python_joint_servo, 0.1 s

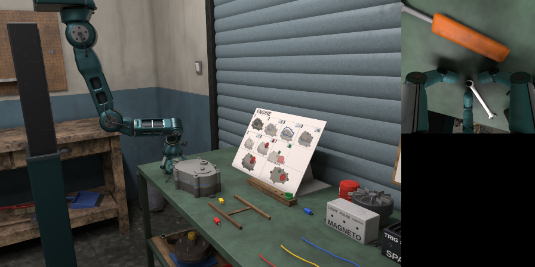R joints 15 6 80 40 -93 80, 405 -15 -3, 0 0 -100, -11 -99 0, 39, tips 0 -28 136, 24 14 136, -24 14 136. Torso joints 833. Base. Camera -109 -1333 520, 44 87 -24, 89 -46 -5
arm.servo_j([0.264, 0.108, 1.388, 0.692, -1.619, 1.404])
arm.gripper.move(0.039)
arm.move_thumb(0.000, -0.028, 0.136)
arm.move_index(0.024, 0.014, 0.136)
arm.move_middle(-0.024, 0.014, 0.136)
torso.move(0.833)
base.move(0.000, 0.000, 0.000)

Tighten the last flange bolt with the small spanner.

arm.servo_j([0.265, 0.109, 1.380, 0.691, -1.616, 1.402])
arm.gripper.move(0.031)
arm.move_thumb(0.000, -0.024, 0.137)
arm.move_index(0.020, 0.012, 0.137)
arm.move_middle(-0.020, 0.012, 0.137)
